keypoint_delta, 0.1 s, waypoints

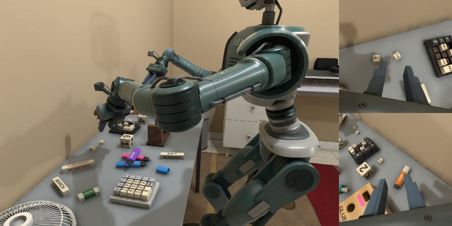R -120 276 1177, -55 64 -53, -69 0 72, 29. L -228 333 760, -45 78 44, 69 -1 72, 29. Base. Camera 426, 0 35 94, 100 0 0

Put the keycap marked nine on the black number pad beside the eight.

R500500500500500499499500499 L499512492474500483489500471 B500500500
